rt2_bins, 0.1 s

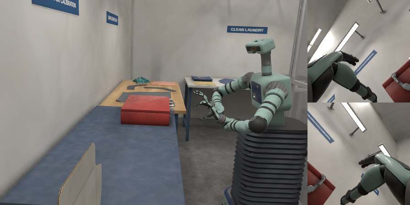R 501 -154 97, 99 -9 -10, 10 -1 100, 81, tips 12 -10 103, 18 89 104, 4 89 106. L 501 182 95, 99 5 -9, -9 0 -100, 81, tips 12 10 103, 18 -89 104, 3 -89 105. Base. Camera 772 1849 528, 1 -97 -23, -100 -2 4

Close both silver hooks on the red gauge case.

0 130 128 127 128 128 128 0 128 128 128 128 128 128 128 128 128 130 128 127 128 128 128 0 128 128 128 128 128 128 128 128 128 128 128 128
